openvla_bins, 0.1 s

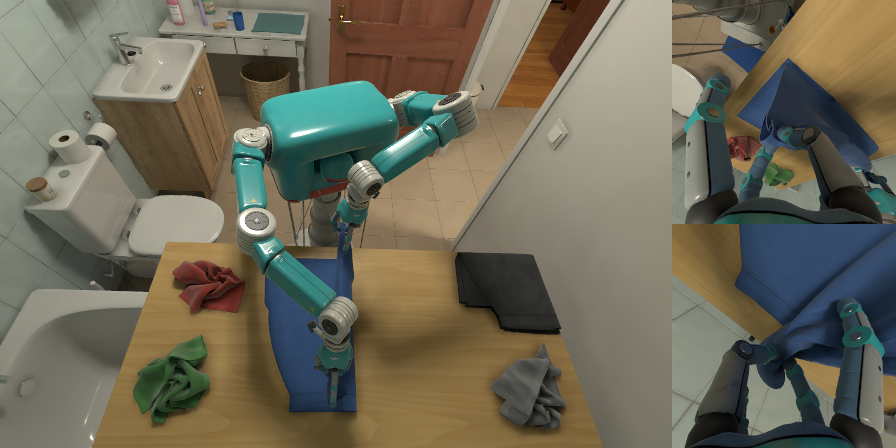R -6 386 836, -5 84 54, 100 5 2, 0, tips 0 -11 120, 75 0 122, 0 2 123, -75 0 122. L 27 16 958, -21 58 78, 98 14 16, 0, tips 0 -1 120, 75 0 122, 0 -14 121, -75 0 122. Base. Camera 1881, 4 -57 -82

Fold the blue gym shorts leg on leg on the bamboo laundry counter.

122 129 130 130 128 129 0 128 128 128 128 128 128 128 128 128 128 128 128 122 129 130 130 128 128 0 128 128 128 128 128 128 128 128 128 128 128 128 128 128 128
